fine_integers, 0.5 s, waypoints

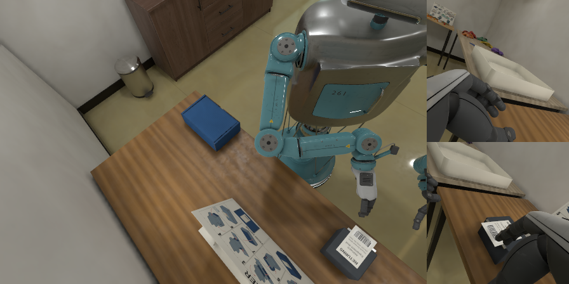R 466 35 133, 13 19 -97, 99 -12 10, 91, tips 15 -7 124, 21 96 127, 4 101 125. L 560 201 118, 70 -63 -32, -68 -73 -6, 28, tips 15 -26 124, 21 -69 126, 4 -69 125. Base. Camera 683 -345 960, -45 -16 -88, -8 99 -14
46646,3494,13347,-22816,-20402,-3462,9063,1516,-709,12432,2095,9627,12699,385,10080,12533,56003,20105,11846,21062,-8836,15420,2822,1491,-2559,12437,2086,-6879,12584,410,-6882,12549,0,0,0

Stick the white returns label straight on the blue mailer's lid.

46562,3391,13374,-22801,-20397,-3508,9148,1529,-746,12424,2119,10039,12498,379,10057,12535,55918,19992,11928,21075,-8843,15443,2874,1509,-2559,12443,2082,-6875,12586,406,-6948,12568,568,863,154
